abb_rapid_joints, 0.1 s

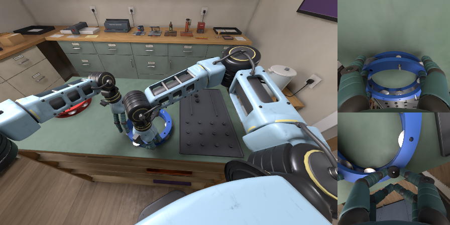R joints 102 31 -104 121 -85 78 54, 351 -54 55, 0 0 -100, -82 -58 0, 17, tips 18 -17 130, 19 17 131, -19 6 127, -19 -5 126. L joints 95 9 -103 64 -68 78 14, 517 -13 48, -13 -17 -98, 79 -61 0, 112, tips 19 66 131, 19 -66 131, -19 -66 131, -19 66 131. Torso joints 680. Base. Head -26 49. Camera 120 -34 498, 59 -29 -76, -44 -90 0
T_ROB_R: MoveAbsJ [102.1,30.5,-103.8,121.1,-84.9,78.4,53.6], vmax, fine, tool0;
T_ROB_R: g_MoveTo 17.4;
T_ROB_R: Set_thumb [18.4,-16.6,130.4];
T_ROB_R: Set_index [18.6,17.0,130.5];
T_ROB_R: Set_middle [-18.6,6.5,126.7];
T_ROB_R: Set_ring [-18.6,-5.5,126.4];
T_ROB_L: MoveAbsJ [94.7,8.9,-102.8,63.9,-68.5,77.8,14.0], vmax, fine, tool0;
T_ROB_L: g_MoveTo 111.7;
T_ROB_L: Set_thumb [18.6,66.1,131.0];
T_ROB_L: Set_index [18.6,-66.1,131.0];
T_ROB_L: Set_middle [-18.6,-65.8,131.2];
T_ROB_L: Set_ring [-18.6,65.6,131.4];
Set_torso [680.4];
Set_base [0.0,0.0,0.0];
Set_head [-26.3,49.1];

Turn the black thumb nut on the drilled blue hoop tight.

T_ROB_R: MoveAbsJ [102.5,29.3,-104.3,117.9,-83.9,78.0,92.4], vmax, fine, tool0;
T_ROB_R: g_MoveTo 2.7;
T_ROB_R: Set_thumb [18.5,-4.0,125.6];
T_ROB_R: Set_index [18.6,-2.4,122.6];
T_ROB_R: Set_middle [-18.6,-0.5,123.4];
T_ROB_R: Set_ring [-18.6,1.2,123.0];
T_ROB_L: MoveAbsJ [94.0,8.3,-103.6,63.6,-69.3,77.0,14.3], vmax, fine, tool0;
T_ROB_L: Set_middle [-18.6,-51.7,135.3];
T_ROB_L: Set_ring [-18.6,57.5,134.3];
Set_torso [679.5];
